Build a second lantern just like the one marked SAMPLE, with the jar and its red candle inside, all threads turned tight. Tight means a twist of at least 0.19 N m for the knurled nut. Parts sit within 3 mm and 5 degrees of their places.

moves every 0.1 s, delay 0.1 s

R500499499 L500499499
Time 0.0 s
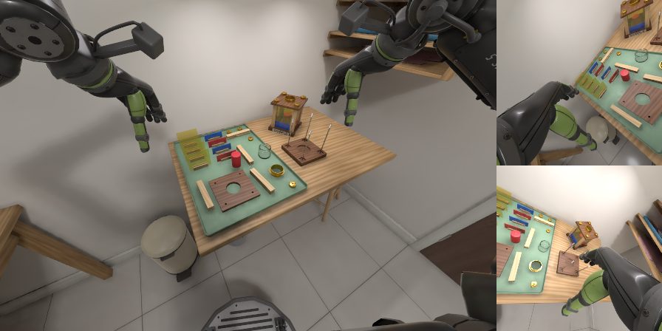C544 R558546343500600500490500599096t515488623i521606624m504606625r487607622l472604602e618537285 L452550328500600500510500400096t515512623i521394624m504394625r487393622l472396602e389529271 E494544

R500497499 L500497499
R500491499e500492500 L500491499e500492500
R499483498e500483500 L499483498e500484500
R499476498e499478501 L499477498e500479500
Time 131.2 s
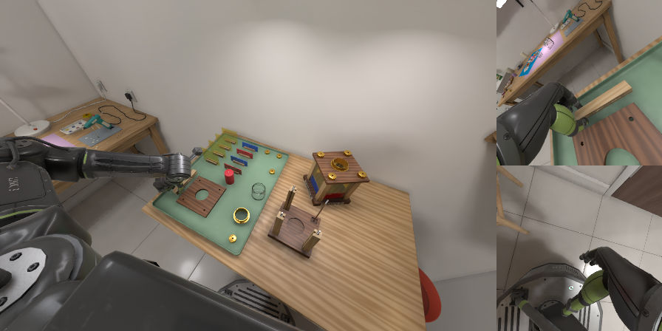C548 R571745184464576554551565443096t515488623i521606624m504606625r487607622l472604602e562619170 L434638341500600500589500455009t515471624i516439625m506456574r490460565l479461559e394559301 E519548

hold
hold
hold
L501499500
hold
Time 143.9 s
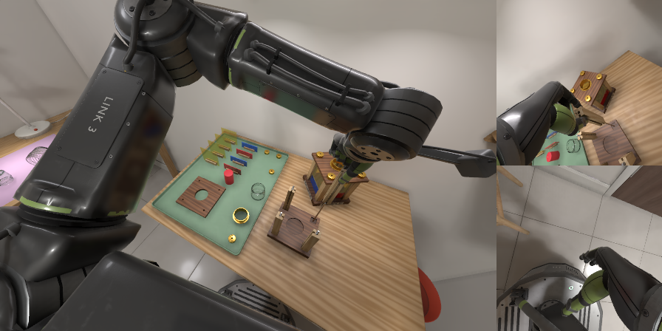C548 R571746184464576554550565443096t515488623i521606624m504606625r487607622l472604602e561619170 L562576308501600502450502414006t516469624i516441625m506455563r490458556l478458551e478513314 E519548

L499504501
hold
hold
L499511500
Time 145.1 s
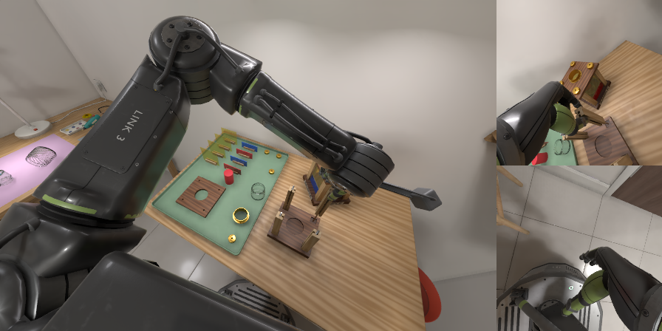C548 R571746184464576554550565443096t515488623i521606624m504606625r487607622l472604602e561619169 L561595308500600502450502414006t516469624i516441625m506455563r490458556l478458551e483521317 E519548

L499499501
L499501501
L499505501
L499509501
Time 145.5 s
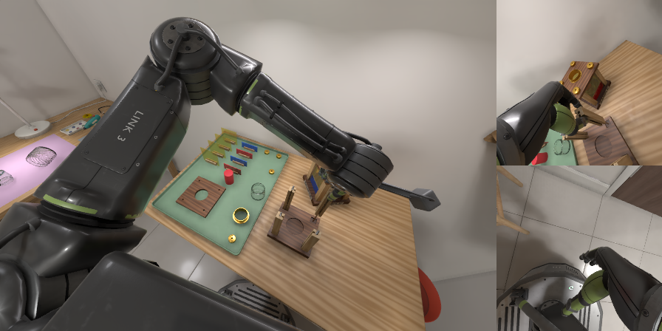C548 R571746184464576554550565443096t515488623i521606624m504606625r487607622l472604602e561619170 L562596308500600502450502414006t516469624i516441625m506455563r490458556l478458551e483522317 E519548

L499507501
hold
hold
hold
L499505501
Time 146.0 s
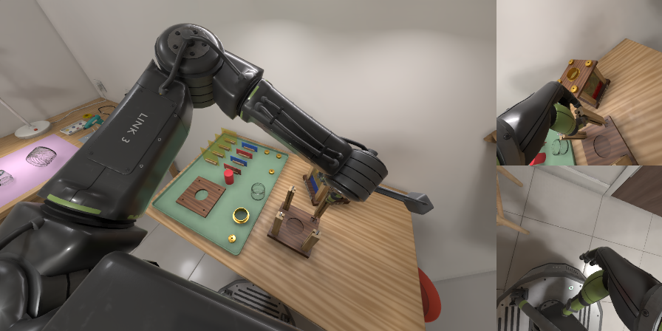C548 R571746184464576554550565443096t515488623i521606624m504606625r487607622l472604602e561619170 L561598308500600502450502414006t516469624i516441625m506455563r490458556l478458551e484523318 E519548

L499510500
L499508500
hold
hold
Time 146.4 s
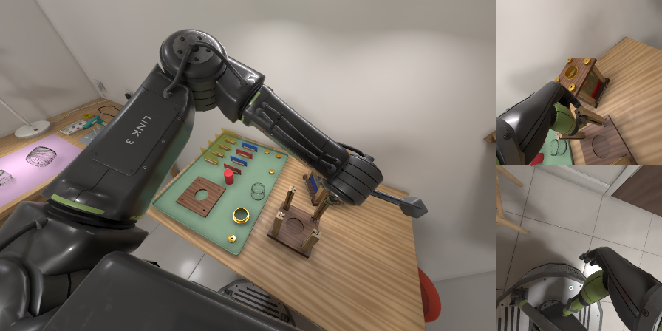C548 R571746184464576554550565443096t515488623i521606624m504606625r487607622l472604602e561619170 L561601308500600502450502414006t516469624i516441625m506455563r490458556l478458551e484525318 E519548

hold
L499505501
L499510501e502511503
L499508500
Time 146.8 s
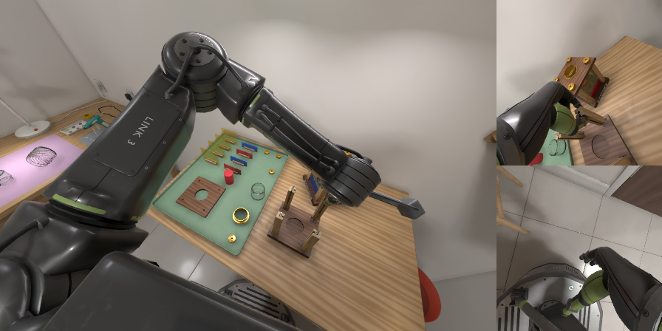C548 R571746184464576554550565443096t515488623i521606624m504606625r487607622l472604602e561619170 L561603308500600502450502414006t516469624i516441625m506455563r490458556l478458551e485526318 E519548

hold
hold
L500506501
L500512501e502514504
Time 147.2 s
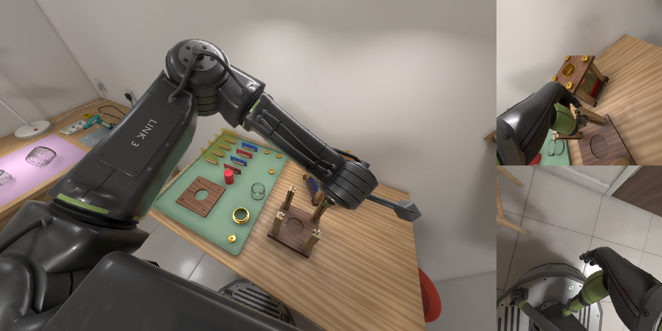C548 R571746184464576554550565443096t515488623i521606624m504606625r487607622l472604602e561619170 L561604308500600502450502414006t516469624i516441625m506455563r490458556l478458551e485528319 E519548

L499510501e499518506
L499506501e498514505
L499505501
L499504500
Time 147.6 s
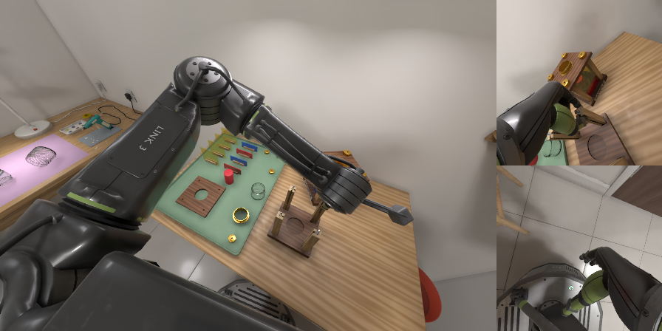C548 R571745184464576554550565443096t515488623i521606624m504606625r487607622l472604602e561619169 L561608308500600502450502414006t516469624i516441625m506455563r490458556l478458551e485534321 E519548

Lt505465484i507532483r500499500
L499501500
hold
hold
L499502501
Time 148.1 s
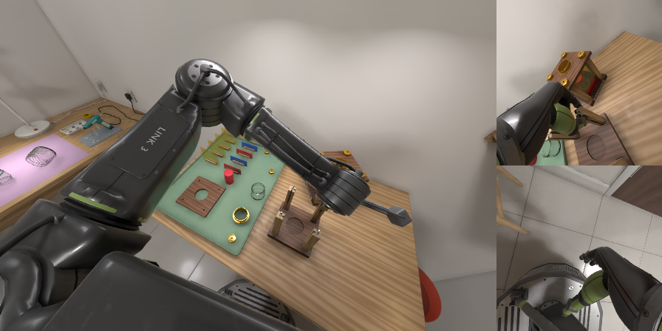C548 R571745184464576554550565443096t515488623i521606624m504606625r487607622l472604602e561619169 L562609308501600502450502414006t516469624i516441625m506455563r490457556l478458551e485535321 E519548

L499504501
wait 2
L499501502499495500500e503510501
L500499503499492500500e503514502
L500499503500504500500
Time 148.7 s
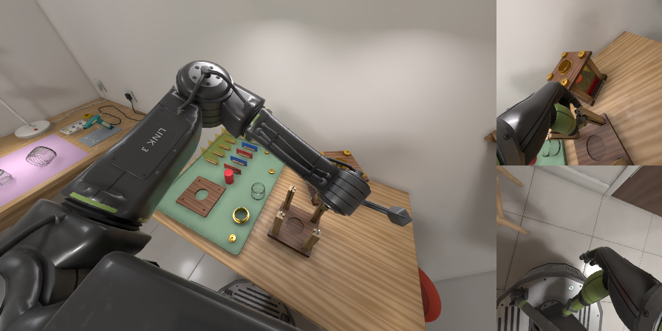C548 R571746185464576554550565443096t515488623i521606624m504606625r487607622l472604602e561619170 L562609309501600502452502412006t516469624i516441625m506455563r490457556l478458551e486536321 E519548

L500499502500515500500
L497499499500503500500
L496500496500488499500e509511498
L498500496500498500500e500516503
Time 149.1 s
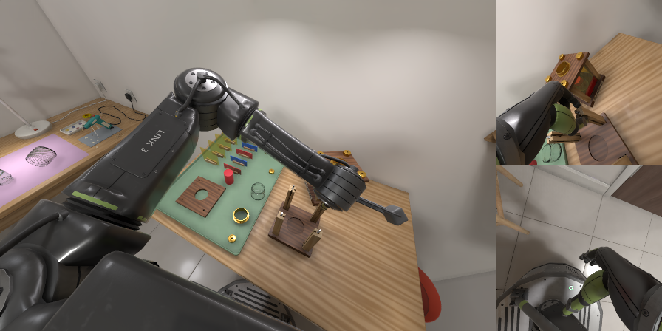C548 R571745184464576554550565443096t515488623i521606624m504606625r487607622l472604602e561619169 L561609309500600502447502415006t516469624i516441625m506455563r490457556l478458551e484539322 E519548

L499500499500512500500
L499500503500502500500
L500500505500488500500
L502501503500498500500
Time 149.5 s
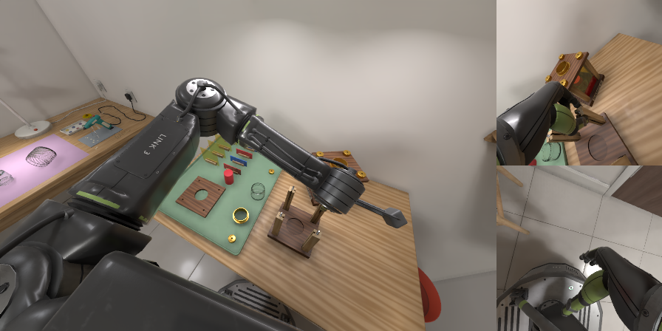C548 R571746184464576554550565443096t515488623i521606624m504606625r487607622l472604602e561619170 L561609308501600502447502415006t517469624i516441625m506455563r490457556l478458551e483543323 E519548

L501501501500512500500
L497501500500502500500
L496500498500488499500
L498499498500498500500
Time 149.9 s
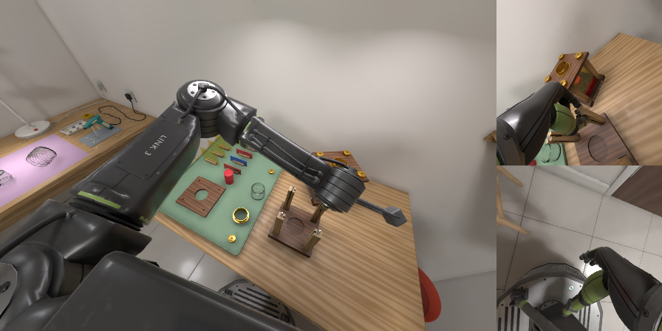C548 R571746184464576554550565443096t515488623i521606624m504606625r487607622l472604602e561619170 L561610309501600502447502415006t517469624i516441625m506455563r490457556l478458551e483544324 E519548

L500499500500513500500e490496503
L499500502500508500500
L498500501500496500500t503466484
L500500500500494500500
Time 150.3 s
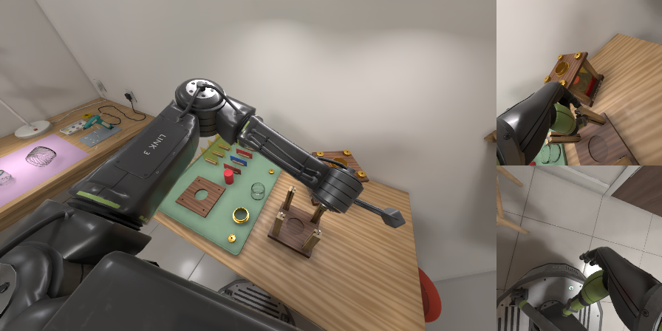C548 R571745184464576554550565443096t515488623i521606624m504606625r487607622l472604602e561619169 L561610308501600502444502417006t517469624i516441625m506455563r490457556l478458551e482543324 E519548

L500500500
L499500500499499500500
hold
L499499501
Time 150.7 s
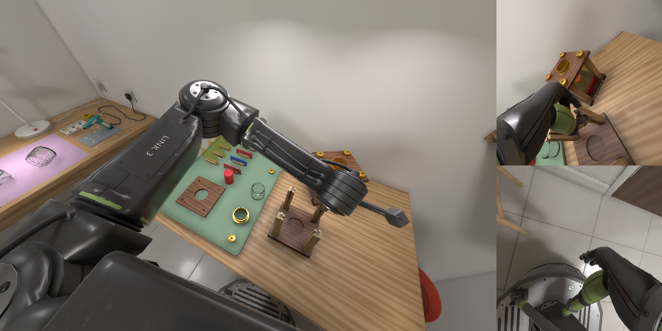C548 R571745184464576554550565443096t515488623i521606624m504606625r487607622l472604602e561619169 L561610308500600502449502414006t516469624i516441625m506455563r490457556l478458551e483544323 E519548

hold
L499500500
L499501500t502473490i505525489
Lt500491497i501509497
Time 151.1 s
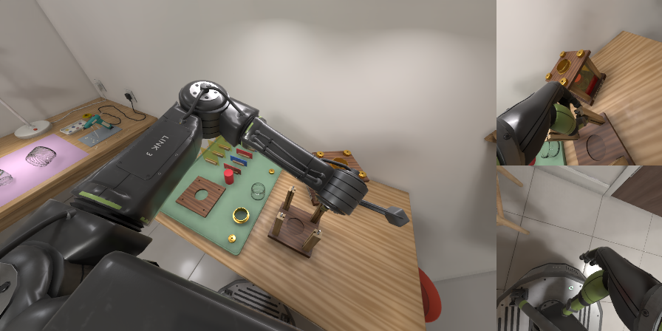C548 R571745184464576554550565443096t515488623i521606624m504606625r487607622l472604602e561619169 L561610308501600502449502414006t516469624i516441625m506455563r490457556l478458551e483544323 E519548

Lt500501500i500499500
Lt500503500i500497500
Lt500505500i499495500
Lt500507500i500491500m500502503r500502503l500502504
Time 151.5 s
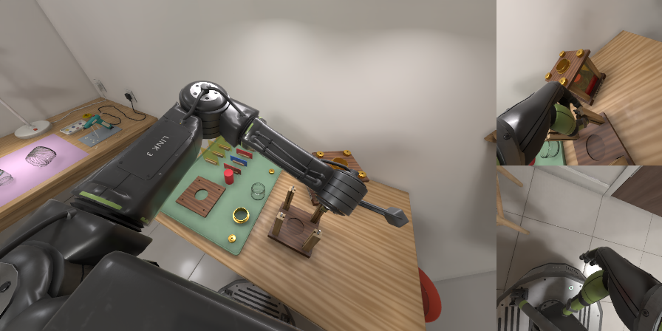C548 R571745184464576554550565443096t515488623i521606624m504606625r487607622l472604602e561619169 L561611308501600502449502414010t516471624i515438626m506455563r490457556l478458551e483544323 E519548

Lt499505500m500501504r500503504l500501503
Lt499502500i500496500m500501507r500501505l501502506
Lm500500506r500501503l501501503
Lm500499504l500500502
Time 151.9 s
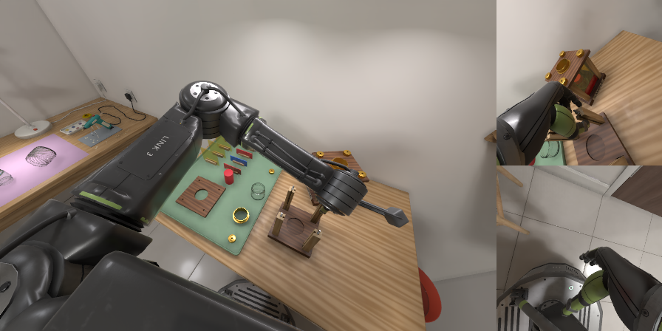C548 R571745184464576554550565443096t515488623i521606624m504606625r487607622l472604602e561619169 L561611308501600502449502414019t516477624i515430626m506456567r490459560l478460554e483544323 E519548

Lt500499500m500500502r500500502l500500502
Lm500500502r500500502
Lm500500502
L499496501m500500502r500500502l500500502
L499478501m500500502r500500502
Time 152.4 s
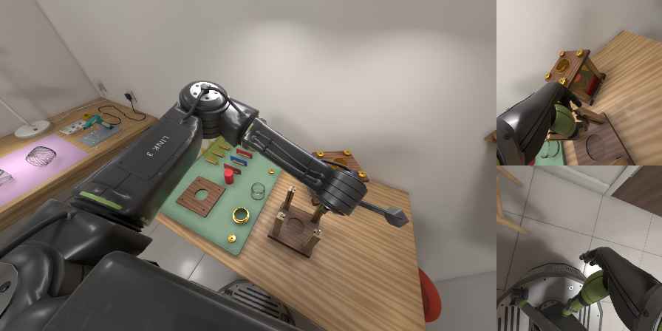C548 R571745184464576554550565443096t515488623i521606624m504606625r487607622l472604602e561619169 L561611308501600502449502414018t515476624i515430626m506456572r490459563l478461558e483544323 E519548

L499461500
L499471500r500500501
L499490500r500500501l501500500
hold
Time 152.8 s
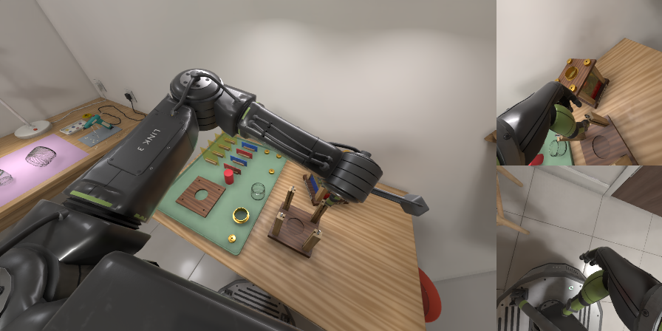C548 R571745184464576554550565443096t515488623i521606624m504606625r487607622l472604602e561619169 L561599308501600502449502414018t515476624i515430626m506456574r490459565l478461559e482538323 E519548

hold
hold
L499499500
Lt500504501i500495501m500500504
Lt499515502i500484502m499498520
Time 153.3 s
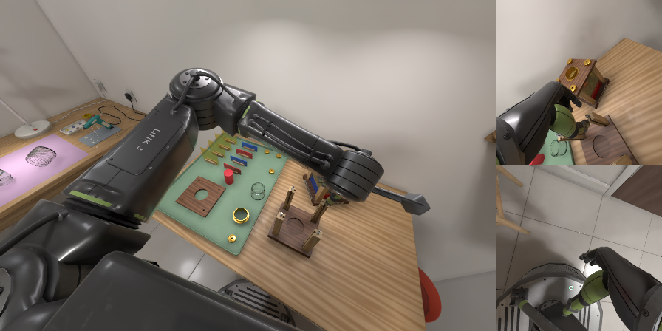C548 R571745184464576554550565443096t515488623i521606624m504606625r487607622l472604602e561619169 L561599308501600502449502414018t515476624i515430626m506456574r490460566l479461560e482538323 E519548

Lt500527501i503475501m498478542
Lt500531498i507472498m497451545
Lt500523496i508480496m501447529
Lt500512497m502459509
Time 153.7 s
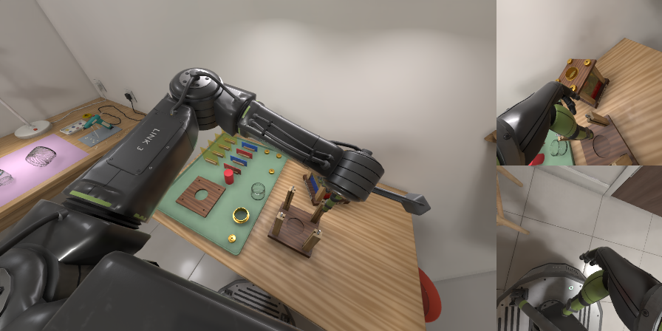C548 R571745184464576554550565443096t515488623i521606624m504606625r487607622l472604602e561619169 L561599308501600502449502414065t515501626i518405627m504437616r490460566l479461560e482538323 E519548

Lm502479501
Lm501490500
hold
L499499502t500489502i500503500m500505500
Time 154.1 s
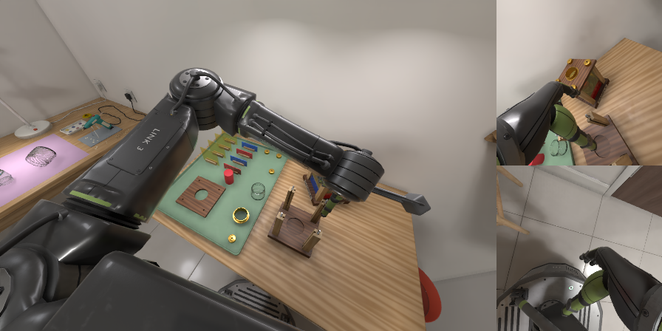C548 R571745184464576554550565443096t515488623i521606624m504606625r487607622l472604602e561619169 L561599308501600502449502414096t515513623i523398626m506395626r490460566l479461560e482538323 E519548

L495497509t500483502i500509500m500512500e494495501
L490495518t500485501m500511499
L483497532t500490499m500510499
L477501543500499500500t500490500i501506499m500511500
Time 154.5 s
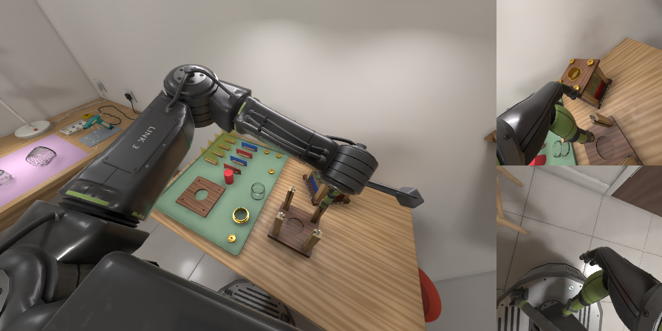C548 R571745184464576554550565443096t515488623i521606624m504606625r487607622l472604602e561619169 L559598312501600502449502414077t515498625i523408627m506404626r490460566l479461560e478537324 E519548

L472505547t500486500i501510500m500512500
L471508545t500487500i500510500m500512500e462505507
L469510544499499500500t500490500i500511500m500512500e462506505
L468511542t500491500i500511500m500512500e463508503
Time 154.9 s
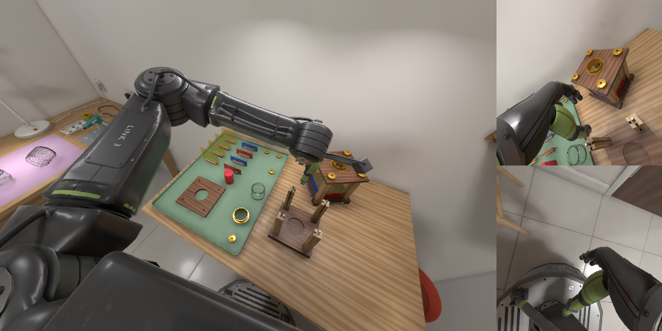C548 R571745184464576554550565443096t515488623i521606624m504606625r487607622l472604602e561619169 L549600331500600501450501414052t515484625i524417626m506417625r490460566l479461560e462539328 E519548

L466512541500499500500t500491500i500512500m500512500e463509501
L464513539t500492500i500513500m500511500e465509499
L463515536500499500500t501493498i499506499m500504499r500500499l500500499e466510497
L462516534t500497500i500505500m500503500r499500500l500501500e467510496
